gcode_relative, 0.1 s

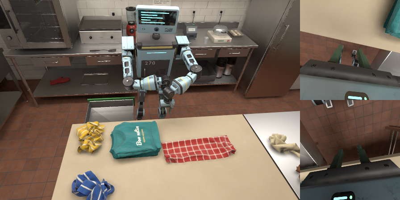R 371 50 912, 2 1 -100, 0 100 1, 43. L 524 44 912, 0 0 -100, -1 -100 0, 46. Base. Camera 1577 -240 2004, -74 10 -67, 11 99 3

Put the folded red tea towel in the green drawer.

M100 (base) 6.8 12.0 0.0
